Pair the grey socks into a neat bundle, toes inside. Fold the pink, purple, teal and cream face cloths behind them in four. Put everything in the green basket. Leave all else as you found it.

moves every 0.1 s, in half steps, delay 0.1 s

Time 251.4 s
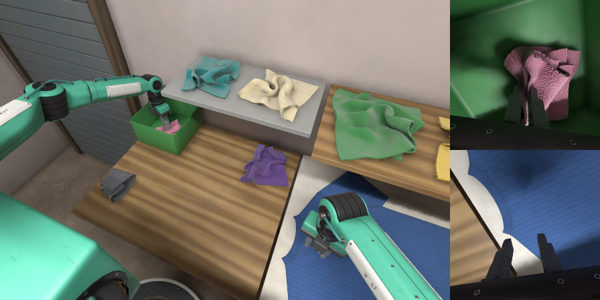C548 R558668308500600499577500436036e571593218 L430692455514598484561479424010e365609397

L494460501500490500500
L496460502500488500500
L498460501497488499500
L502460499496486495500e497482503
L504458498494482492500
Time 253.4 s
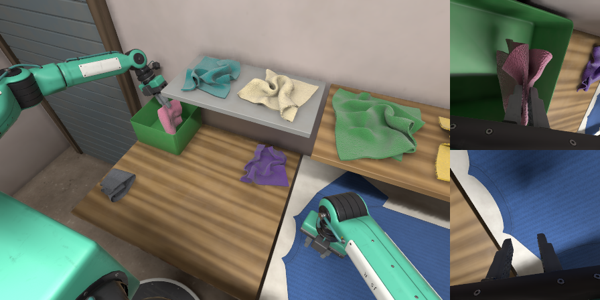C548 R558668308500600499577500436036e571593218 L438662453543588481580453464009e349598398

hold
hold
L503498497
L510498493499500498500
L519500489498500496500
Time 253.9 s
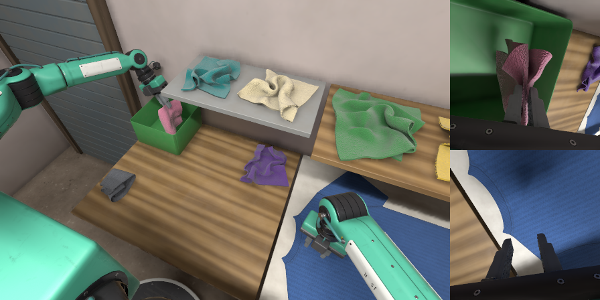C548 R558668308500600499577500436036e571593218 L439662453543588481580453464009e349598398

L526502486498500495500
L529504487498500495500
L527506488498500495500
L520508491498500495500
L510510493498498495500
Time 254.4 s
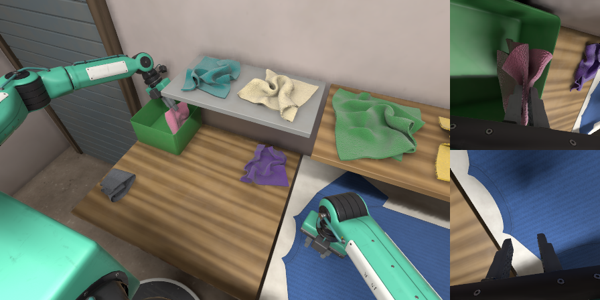C548 R558668308500600499577500436036e571593218 L446663450546586479578449464009e353601398

L501518497498498495500
L494524501
L488526503502500499500
L483526506503500501500
L476522506502500505500
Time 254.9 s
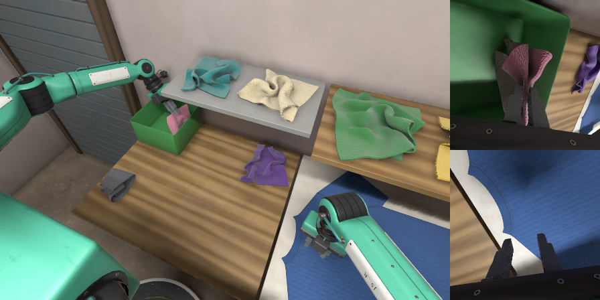C548 R558668308500600499577500436036e571593218 L446670450548585479577448465009e354604398

L474516510504500509500e508492503
L470514511505500511500
L468512512506500513500
L468514512507500515500
L468516512507500516500
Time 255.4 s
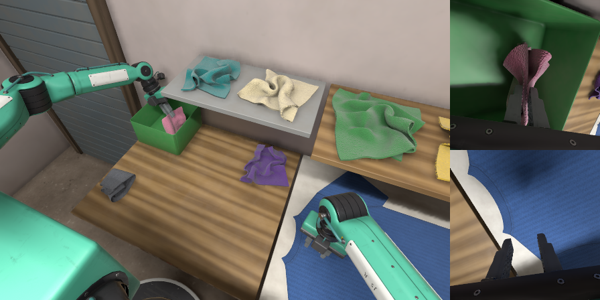C548 R558668308500600499577500436036e571593218 L439675453539590482582457462009e353604398

L468518512509500520500
L468518512510498522500
L472520511511498524500
L473524508511500524500
L477524508511500524500
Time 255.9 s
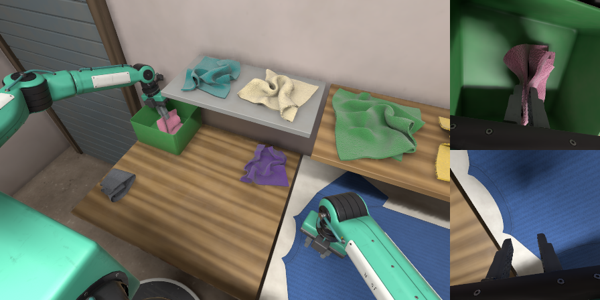C548 R558668308500600499577500436036e571593218 L431680457521597490589477460009e355601398

L481524506509500520500
L485524505507500516500
L486522504507500515500
L491516500505500511500
L495508498503500507500
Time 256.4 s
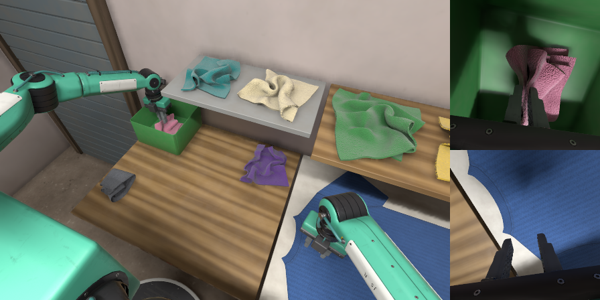C548 R558668308500600499577500436036e571593218 L427687459505600497591494459009e360602399

hold
L497500499
Le508498499
hold
hold
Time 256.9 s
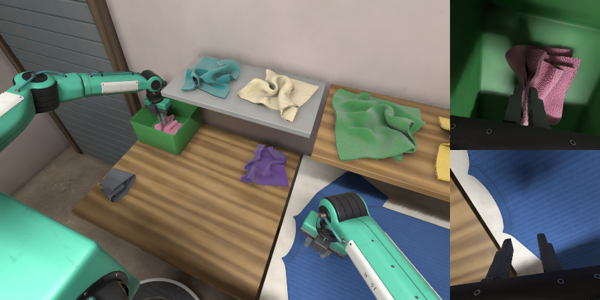C548 R558668308500600499577500436036e571593218 L427688459503600498591496459009e361602399

L497498499
hold
L497498499502500499540
L499498498502502499540
L497498499500500500540
L497498499500500500526
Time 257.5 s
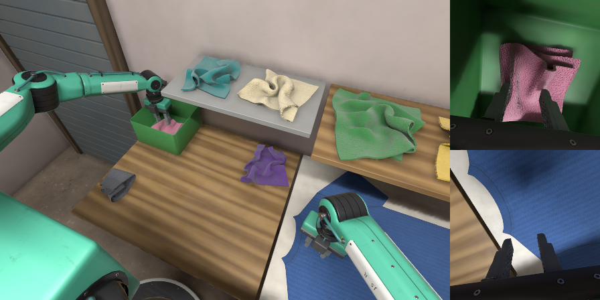C548 R558668308500600499577500436036e571593218 L427688459503600499591496458049e361601399

hold
hold
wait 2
L497494499
L496486500
L495476498
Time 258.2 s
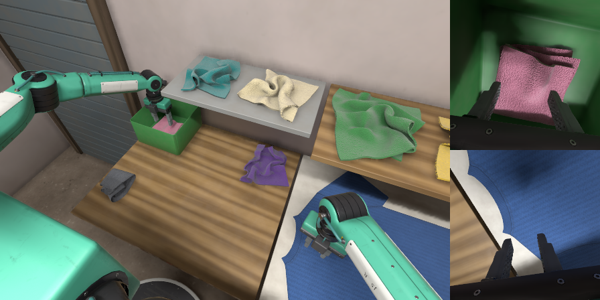C548 R558668308500600499577500436036e571593218 L427687459503600499591496458069e361601399

L495468498
L494460496
L496452495500498500505
L495450494501500502500e497470503
L496452491499500503511
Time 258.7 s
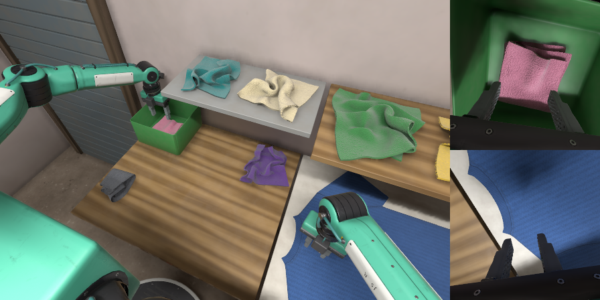C548 R558668308500600499577500436036e571593218 L426677459503600499591497459075e357596399

L499452487501500502500
L500454480501500502505
L500454476501500502500
L502456475501500502503
L502462475499500503500
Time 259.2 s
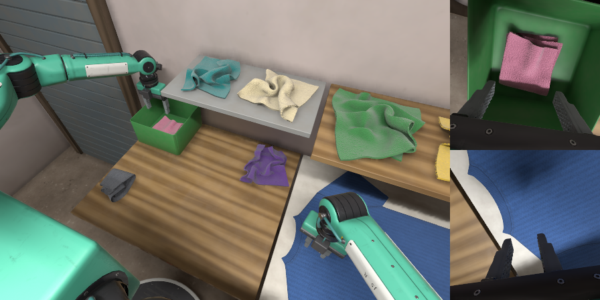C548 R558668308500600499577500436036e571593218 L426665454501600500591499459089e353588399

L503468477e503480501
L503478483501500502500
L500488489
L498494495
hold
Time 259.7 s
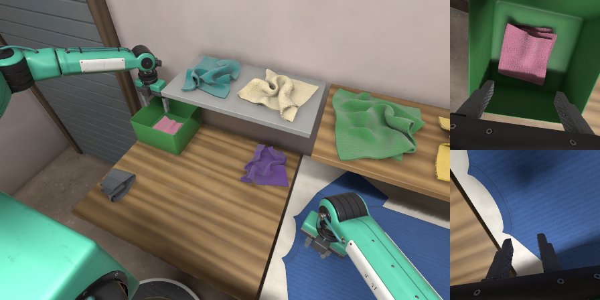C548 R558668308500600499577500436036e571592218 L427659450499600500591501459088e351583399

hold
hold
L494496487500502500500
L489492476500506500492
L479486459499510498500
L474482442499514498484
